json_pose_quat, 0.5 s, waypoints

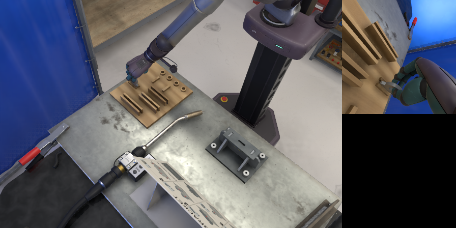R 564 -321 77, -1 -44 -90, 100 -1 0, 4, tips 15 34 124, 24 53 125, 6 53 125, -10 40 62, -21 40 56. Base. Camera 1092 375 1072, -42 -37 -83, -70 71 3
{"arm": {"position": [0.564, -0.321, 0.077], "rotation": [0.159, 0.693, 0.684, -0.162], "gripper": 0.004, "thumb": [0.015, 0.034, 0.124], "index": [0.024, 0.053, 0.125], "middle": [0.006, 0.053, 0.125], "ring": [-0.010, 0.040, 0.062], "little": [-0.021, 0.040, 0.056]}, "base": [0.000, 0.000, 0.000]}

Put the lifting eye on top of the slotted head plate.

{"arm": {"position": [0.564, -0.320, 0.097], "gripper": 0.000, "thumb": [0.016, 0.045, 0.121], "index": [0.023, 0.047, 0.123], "middle": [0.005, 0.048, 0.123], "ring": [-0.010, 0.041, 0.057], "little": [-0.021, 0.041, 0.052]}}
